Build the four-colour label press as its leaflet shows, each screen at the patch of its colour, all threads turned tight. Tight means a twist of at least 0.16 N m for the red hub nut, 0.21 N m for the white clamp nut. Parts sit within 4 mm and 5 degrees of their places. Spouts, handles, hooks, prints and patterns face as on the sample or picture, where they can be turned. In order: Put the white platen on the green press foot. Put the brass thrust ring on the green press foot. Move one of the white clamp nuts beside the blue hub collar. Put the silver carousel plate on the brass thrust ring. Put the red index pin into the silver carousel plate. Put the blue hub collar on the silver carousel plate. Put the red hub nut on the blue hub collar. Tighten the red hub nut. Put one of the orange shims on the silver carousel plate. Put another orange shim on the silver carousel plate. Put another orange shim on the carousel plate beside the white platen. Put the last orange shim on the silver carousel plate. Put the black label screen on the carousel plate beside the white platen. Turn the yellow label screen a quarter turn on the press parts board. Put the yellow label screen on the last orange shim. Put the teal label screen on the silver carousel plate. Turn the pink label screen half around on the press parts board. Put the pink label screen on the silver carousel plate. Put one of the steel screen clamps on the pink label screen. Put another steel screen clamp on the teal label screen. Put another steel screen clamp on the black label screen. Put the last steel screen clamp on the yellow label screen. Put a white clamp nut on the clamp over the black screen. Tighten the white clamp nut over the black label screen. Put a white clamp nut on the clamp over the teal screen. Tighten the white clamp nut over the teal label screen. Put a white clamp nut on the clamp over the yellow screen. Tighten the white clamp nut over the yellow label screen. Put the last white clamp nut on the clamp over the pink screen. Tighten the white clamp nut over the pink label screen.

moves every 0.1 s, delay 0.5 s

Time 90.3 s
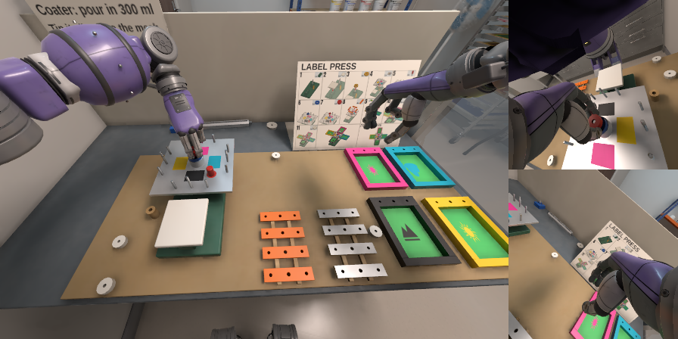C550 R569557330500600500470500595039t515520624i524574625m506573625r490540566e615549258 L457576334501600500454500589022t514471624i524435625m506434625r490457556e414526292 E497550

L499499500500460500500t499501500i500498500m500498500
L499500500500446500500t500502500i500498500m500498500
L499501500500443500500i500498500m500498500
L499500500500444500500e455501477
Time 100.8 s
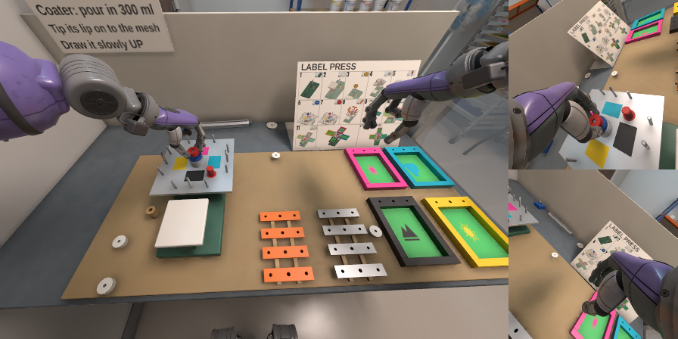C550 R569557330500600500470500595039t515520624i524574625m506573625r490540566e615550258 L457576334499600500433499426021t516470624i524435625m506434625r490459559e387511267 E497550

L500500501500557500500t500475491m499515494e539507537
L500500501500557500500
L500500501499558500500e550495535
L501500501499556501500
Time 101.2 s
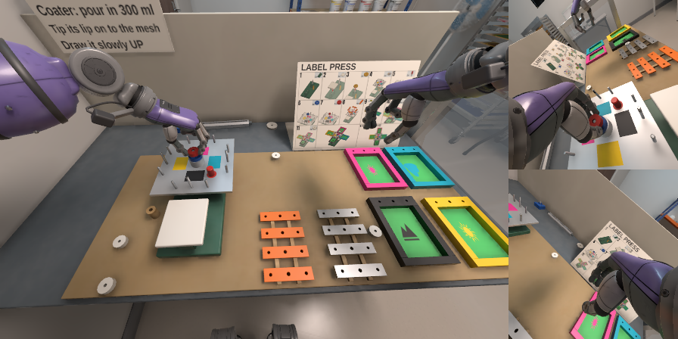C550 R569557330500600500470500595039t515520624i524574625m506573625r490540566e615550258 L457577334499600501403500477021t516471624i524434625m506434626r490458556e389523272 E498550

L501499501500558501500t500476491i498514495e548491524
L501500500500557501500e541486516
L501499500500557501500t494476491m501513494e535480511
L500499500500541502500t492475491i497515495
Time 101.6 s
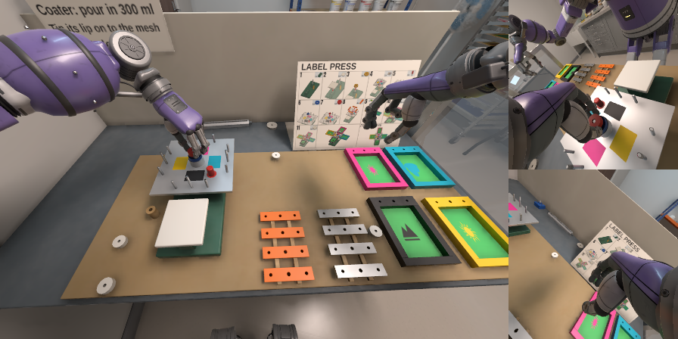C550 R569557330500600500470500595039t515520624i524574625m506573625r490540566e615549258 L457576334500600501417500556021t515470624i524434625m506434626r490457556e404526287 E498550

L498499500499519502500
Lt491474490i498517495
L498499500500501501500
hold
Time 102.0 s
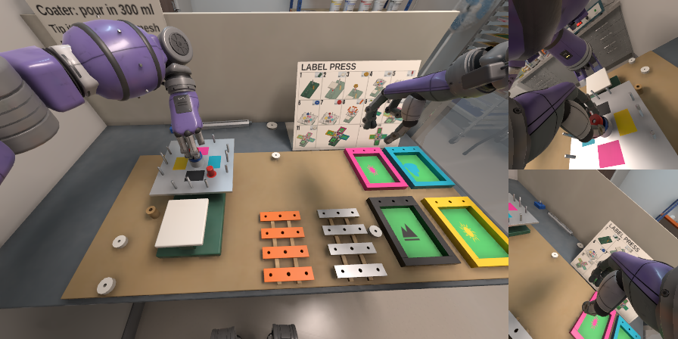C550 R569557330500600500470500595039t515520624i524574625m506573625r490540566e615550258 L457577334502600501483499599020t521470624i524434625m505436625r490457556e423522296 E498550

Lt489474490m500511496
Lt495476491i498515495m500509496
Lt495489497i499507498m500504498
L498499500500500500500t500501500i500499500m501500500
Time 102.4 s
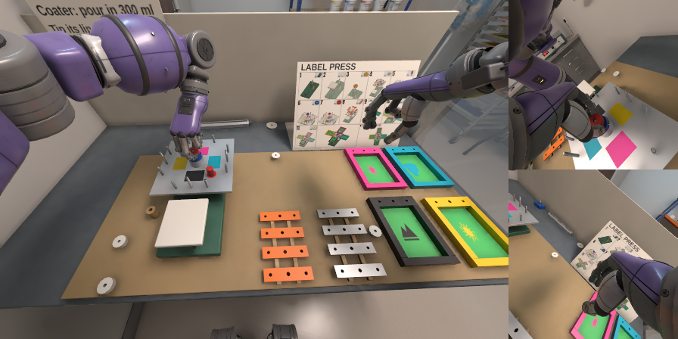C550 R569557330500600500470500595039t515520624i524574625m506573625r490540566e615550258 L458576334501600500520500598020t521470624i523433625m506437625r490457556e429519298 E498550

Lt500501500i500499500m501499500
Lt500502500i500499500m501498500
L498500501500486500500t499502500i500498500m500498500
L499500501500466500500t499503500i500497500m500497500e487501496
L499500501500452500500m500498499
L499500500499449500500t494499500i500503500m500501500r500502505
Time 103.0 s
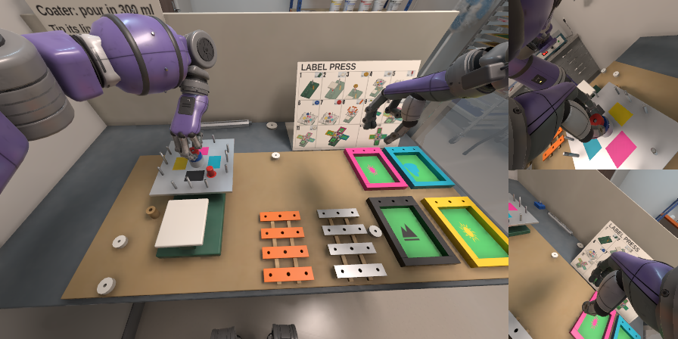C550 R569557330500600500470500595039t515520624i524574625m506573625r490540566e615550258 L458576334500600500520500598022t522471624i524433626m505437625r490457556e428519298 E497550

L500500499499464499500t494495500i500506500r500503510
L500500499499483499500i500506500m500499500
L501499500500496500500t498495500i500506500
L501500501500500500500t500491497i499505498m500505498
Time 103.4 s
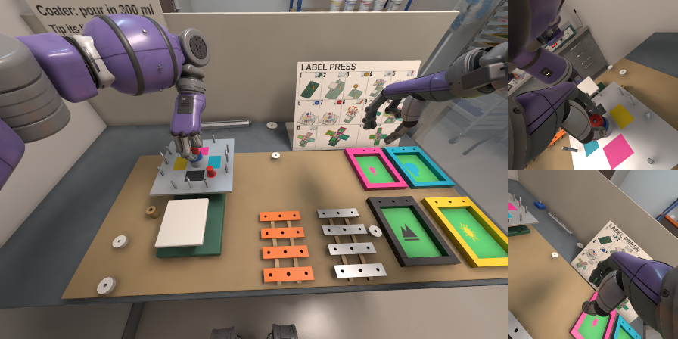C550 R569557330500600500470500595039t515520624i524574625m506573625r490540566e615550258 L457576334500600501499499600028t521474624i524430626m506433625r490457556e426519297 E497550

L501500500500511500500t502479492i498511496m500512496r500499498e509498504
L501500500500525500500t503469488i497517494m500515495r500500497
L501499500500533500500t503468487i497518494m500514495e523497509
L500499500500536500500t500468487r500500497
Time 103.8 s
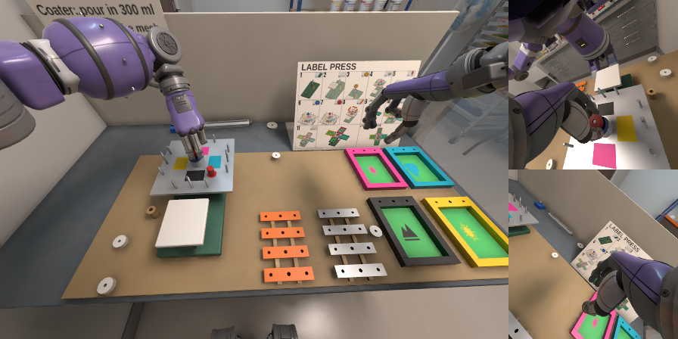C550 R569557330500600500470500595039t515520624i524574625m506573625r490540566e615550258 L457576334500600500450500587025t516473625i524433626m506432625r490460564e417521293 E498550

L499500500500536500500t496469486
L500500500500536501500t494470487r500500497e516495504
L500499500500526501500t491471488r500499497
hold
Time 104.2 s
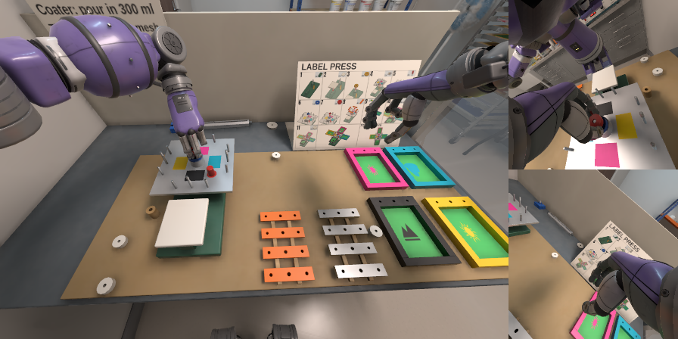C550 R569557330500600500470500595039t515520624i524574625m506573625r490540566e615549258 L457576334500600500464500593021t519471624i524434626m506435624r490460564e420520295 E498550

L499499501501503500500t488473488m500511495r500499497
Lt487474489i498518494m501510496r500499498
Lt492477491i498516495m501509496
Lt495489497i499507498m501504498
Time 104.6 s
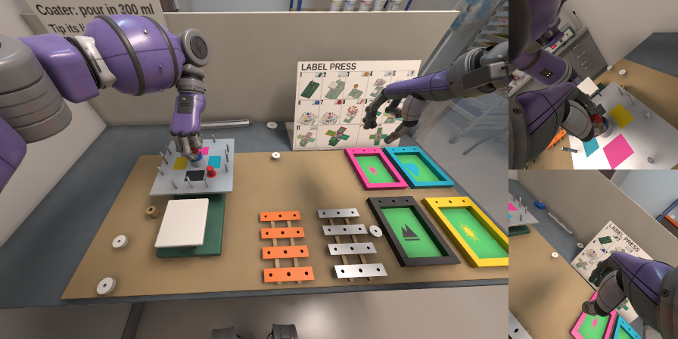C550 R569557330500600500470500595039t515520624i524574625m506573625r490540566e615550258 L457576334501600500514500599018t526468623i524434626m505436624r490460560e428519298 E498550

L499500501500500500500t501500500i500501500m500500499r500501501
Lt500501500i500499500m500499500
Lt500502500i500499500m500498500
L499500501500485500500t499502500i500499500m500498500
